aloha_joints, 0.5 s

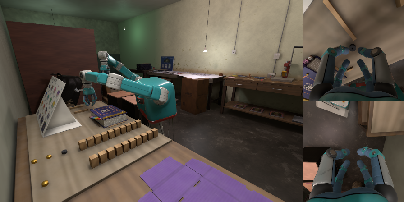R joints 121 80 -71 103 125 -111 85, 389 -291 203, -1 0 -100, 89 -46 0, 28, tips 0 -21 123, 21 0 123, 0 21 124, -21 0 123. L joints 118 26 -85 61 -66 92 -2, 531 13 68, -1 0 -100, 48 -87 0, 31, tips 0 22 123, 22 0 123, 0 -22 123, -22 0 123. Torso joints 257. Base. Camera 452 1148 410, -32 -90 -30, -94 34 -1
[2.065, 0.452, -1.483, 1.066, -1.150, 1.611, -0.031, 0.25, 0.000, 0.022, 0.123, 0.022, 0.000, 0.123, 0.000, -0.022, 0.123, -0.022, 0.000, 0.123, 2.119, 1.397, -1.244, 1.805, 2.179, -1.946, 1.486, 0.22, 0.000, -0.021, 0.123, 0.021, 0.000, 0.123, 0.000, 0.021, 0.124, -0.021, 0.000, 0.123, 0.257, 0.000, 0.000, 0.000]

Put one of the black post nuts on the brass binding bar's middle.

[2.022, 0.456, -1.499, 1.106, -1.177, 1.560, -0.019, 0.24, 0.000, 0.022, 0.123, 0.022, 0.000, 0.123, 0.000, -0.022, 0.123, -0.023, 0.000, 0.123, 2.119, 1.398, -1.243, 1.806, 2.179, -1.946, 1.486, 0.22, 0.000, -0.020, 0.123, 0.021, 0.000, 0.123, 0.000, 0.020, 0.124, -0.021, 0.000, 0.123, 0.257, 0.000, 0.000, 0.000]
